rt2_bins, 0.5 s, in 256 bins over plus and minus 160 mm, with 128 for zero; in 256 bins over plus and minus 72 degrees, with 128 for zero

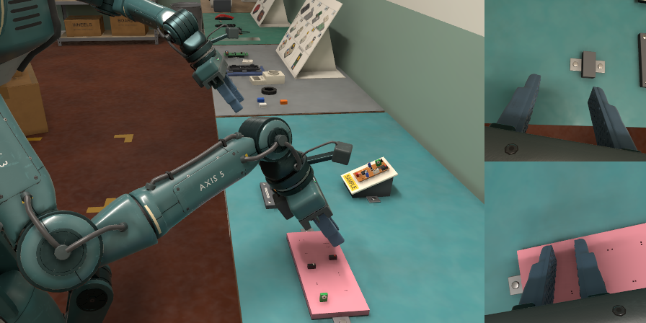R 563 -256 57, 56 -7 -83, -14 -99 0, 20. L 502 170 133, 57 -17 -81, -28 -96 1, 50. Base. Camera 279 -791 494, 21 86 -46, 97 -23 1

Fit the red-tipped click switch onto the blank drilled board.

0 128 119 124 128 128 128 208 128 128 128 128 128 128 139 128 128 128
